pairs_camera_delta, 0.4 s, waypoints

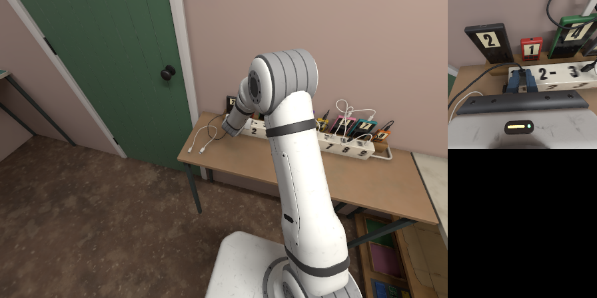R 85 -144 902, 23 -25 94, 96 22 -17, 14. Base. Camera 705, 0 -62 -78

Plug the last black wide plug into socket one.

position x=+0 y=+5 z=+5 rotation rx=-0.9 ry=-0.1 rz=+0.0 grip=-14 | base forward=+0 left=+0 turn_left=+0.0
